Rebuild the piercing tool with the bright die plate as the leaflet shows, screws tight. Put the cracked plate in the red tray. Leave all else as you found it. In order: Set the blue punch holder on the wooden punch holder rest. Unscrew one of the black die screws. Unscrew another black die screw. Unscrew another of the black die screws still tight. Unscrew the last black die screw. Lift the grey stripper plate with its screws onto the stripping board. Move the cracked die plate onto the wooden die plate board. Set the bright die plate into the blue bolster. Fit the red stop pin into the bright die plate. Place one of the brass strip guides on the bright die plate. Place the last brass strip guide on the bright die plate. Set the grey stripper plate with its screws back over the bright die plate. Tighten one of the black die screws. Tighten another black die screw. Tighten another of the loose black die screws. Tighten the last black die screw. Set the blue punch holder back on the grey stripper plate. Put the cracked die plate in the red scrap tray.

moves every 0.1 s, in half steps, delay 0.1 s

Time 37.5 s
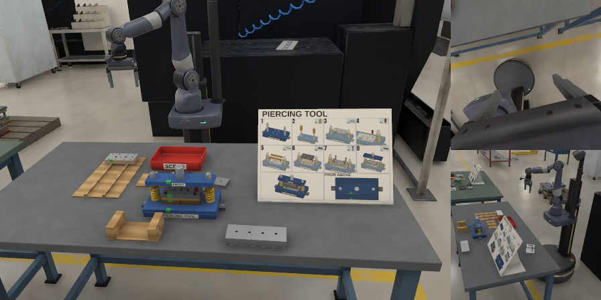C526 R375608658499600500400499503110e436525711

hold
B501502500
B502506501
B504513503
B506520504
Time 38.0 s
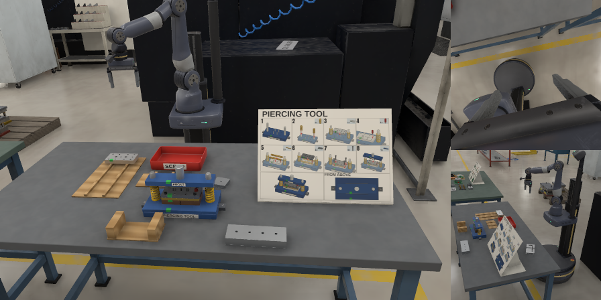C526 R378609657500600500400500502110e439525710

B508527505
B510533506
B512539507
B514544508
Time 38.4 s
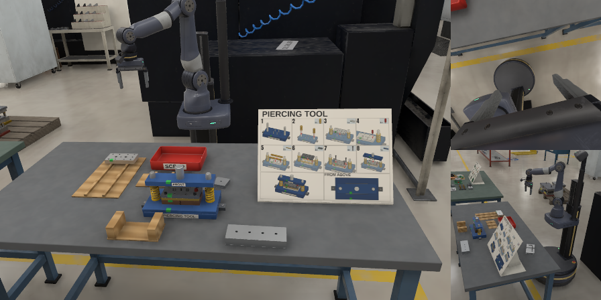C526 R393608652500600500400500501110e453525705

B516549509
B517553510
B518557511
B519562512
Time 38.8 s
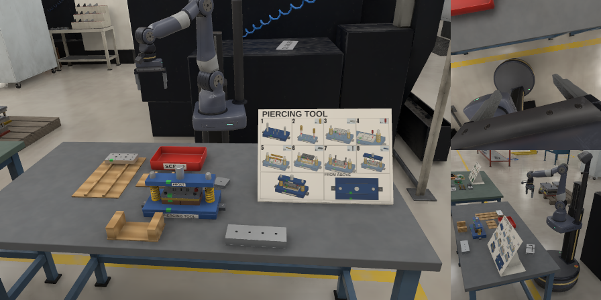C526 R418609642500600500400500498110e477525698

B520564512
B520566513
B521568513
B521569513
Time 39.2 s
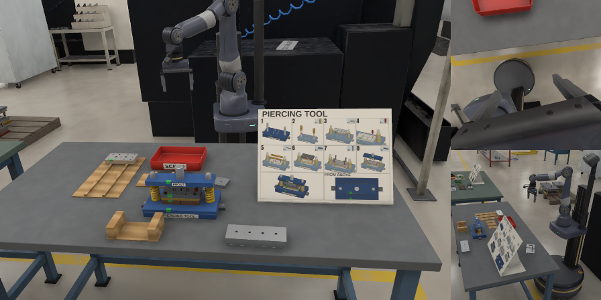C526 R450608632500600500400500494110e507525690

B521569513
B521569513
B521569513
B521568513
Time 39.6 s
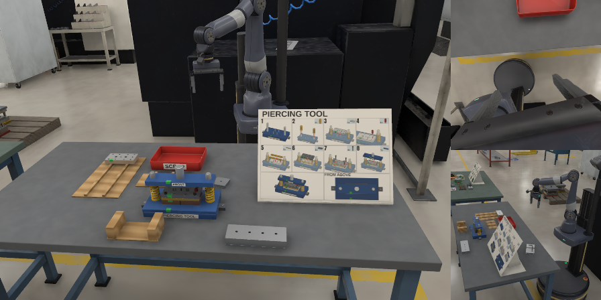C526 R484608623500600500401499490110e538525682

B521565512
B520562511
B518559511
B517555511
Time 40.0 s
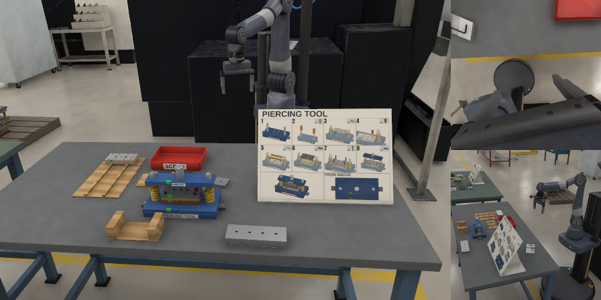C526 R511608616499600500401499487110e560525678

B515550510
B514545508
B512540507
B511534506
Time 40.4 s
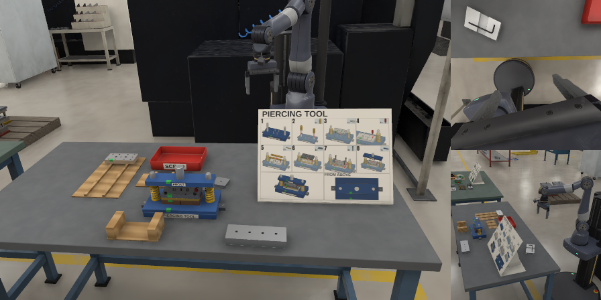C526 R538608611499600500401499484110e588525674

B509527505
B507521504
B505515503
B503509502
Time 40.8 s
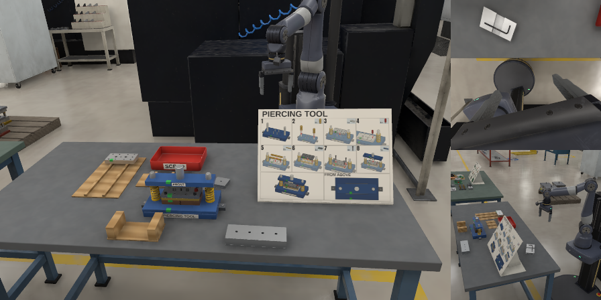C526 R549608608499600500402499483110e598525672

B501504500
B500503497
B501507492
B503512488
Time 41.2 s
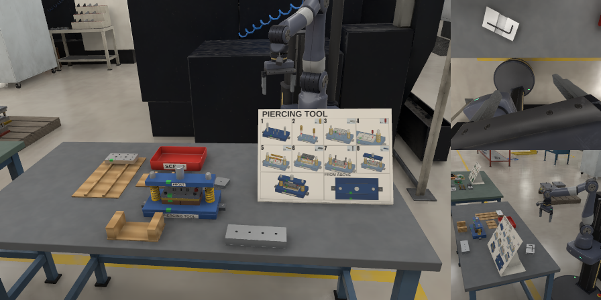C526 R550608609500600500401500483110e600525672

B504516484
B505520479
B506524475
B508528471
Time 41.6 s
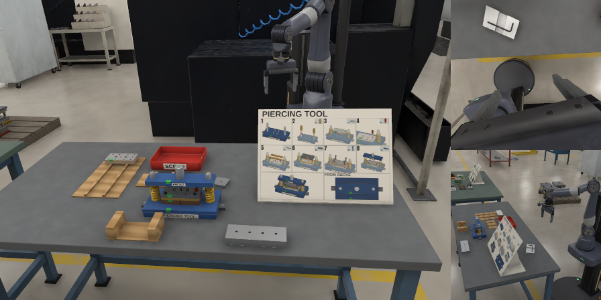C526 R554608611500600500401500489110e608525671

B509533467
B510537463
B510540460
B511542456
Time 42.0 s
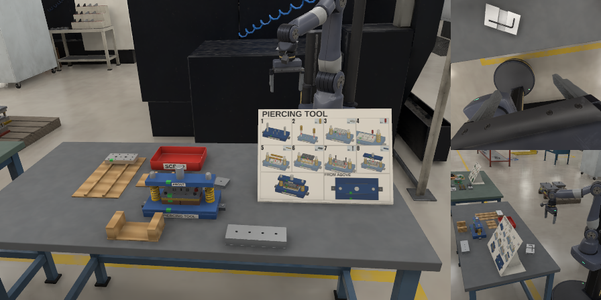C526 R562608615500600500400500500110e621525669

B513546453
B514550449
B515553446
B516556443
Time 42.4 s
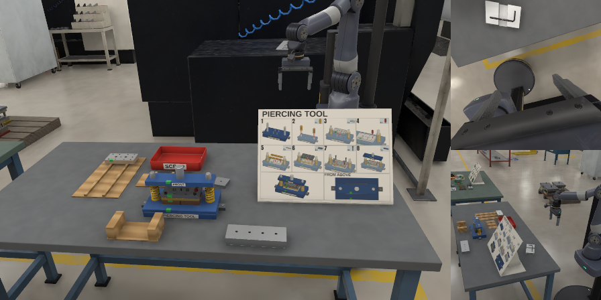C526 R571608619500600500401500513110e634525665

B517558441
B517560438
B518563435
B519565433
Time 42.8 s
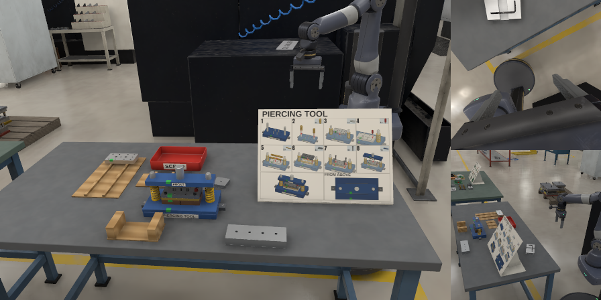C526 R586608623500600500406500534110e660525653

B520566432
B520568430
B521570428
B522571427
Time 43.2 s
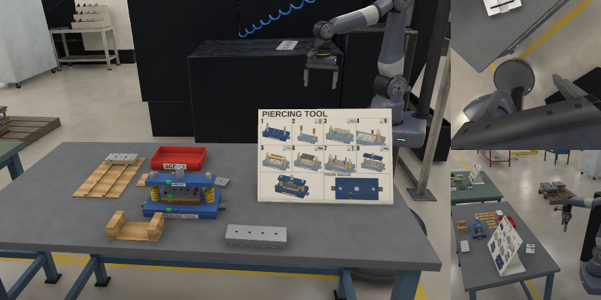C526 R602608623499600500415500553110e681525637

B522572426
B522572425
B522573425
B522572426
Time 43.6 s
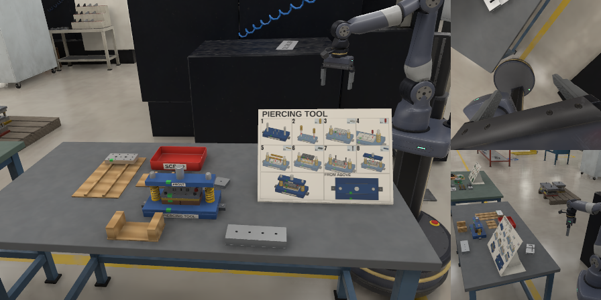C526 R618608619499600500429500570110e698525616

B522573425
B522573425
B522572425
B521570427
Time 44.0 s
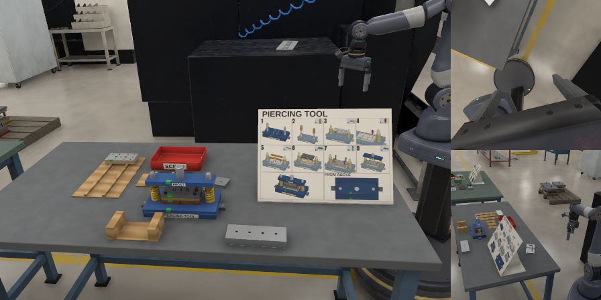C526 R634608612499600500447499585110e711525591

B521569429
B520569430
B520567431
B519566432
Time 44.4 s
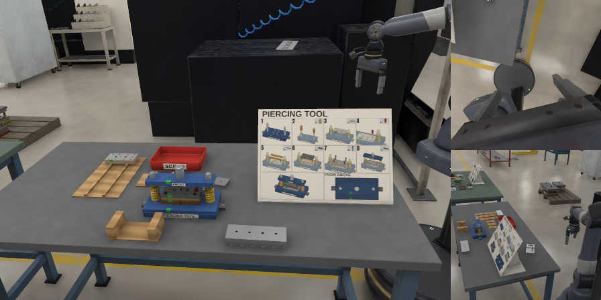C526 R647608602500600500466500594110e717525565

B519563435
B518562436
B517559440
B516557442
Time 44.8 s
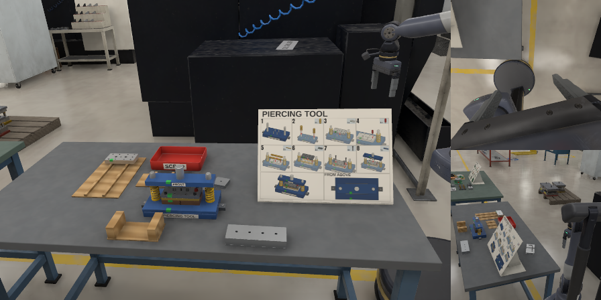C526 R656608591500600500484500599110e718525541

B515553445
B514551448
B513547452
B512544455
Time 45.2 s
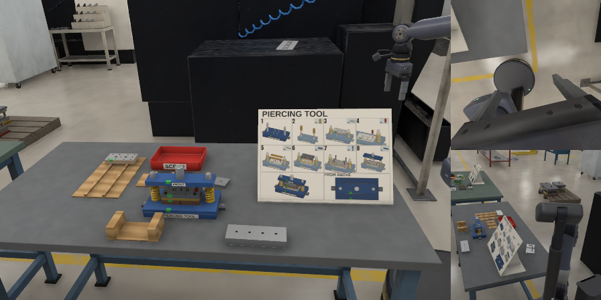C526 R662608581500600501500499600110e716525522

B512541458
B510537462
B509534465
B507530470
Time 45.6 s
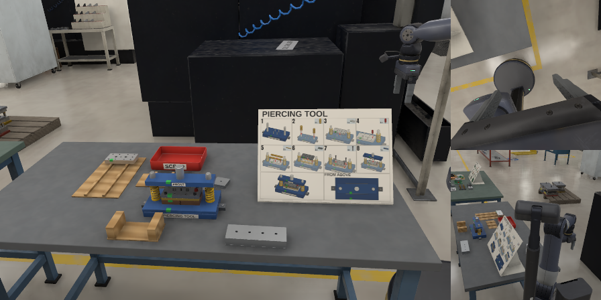C526 R665608573500600501512499599110e712525508

B507526474
B506522478
B504518482
B503513486
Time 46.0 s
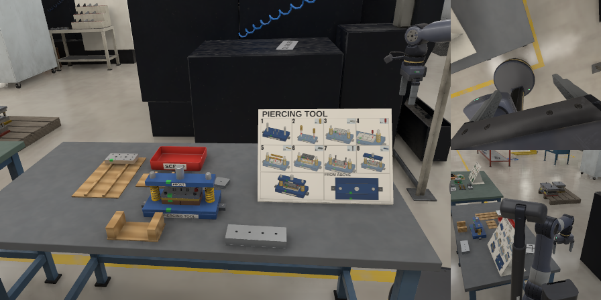C526 R667608568500600501519499598110e709525499

B502508491
B501505495
B500503498
B499506496
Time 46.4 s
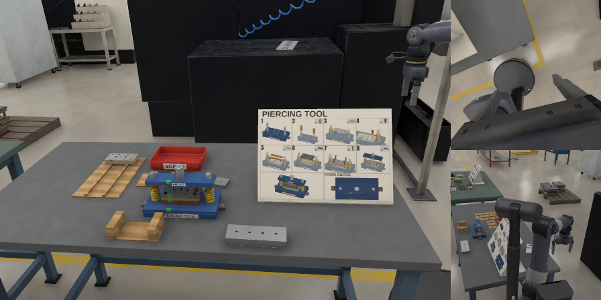C526 R667608567500600501520499598110e708525497

B498513492
B497520487
B496527482
B496533478
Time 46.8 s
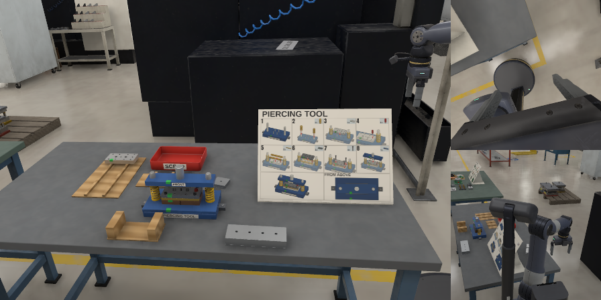C526 R670609561500600500524500597110e708525490

B495539474
B494545470
B493550467
B493555464
